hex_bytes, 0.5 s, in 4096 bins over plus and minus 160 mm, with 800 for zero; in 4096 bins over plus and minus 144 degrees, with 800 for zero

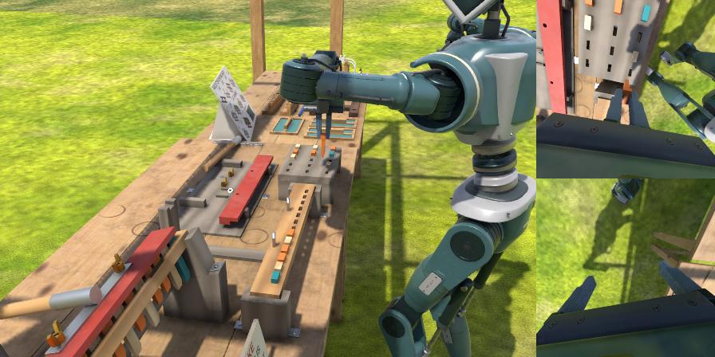R 623 437 1658, 1 100 0, -99 1 -13, 110. L 147 484 1321, 0 100 2, 97 0 -23, 13. Base. Camera 703, -1 43 90, 100 3 0

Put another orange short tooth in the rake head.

8008008008008008000000AC75383E8017FE7FFED8800800800
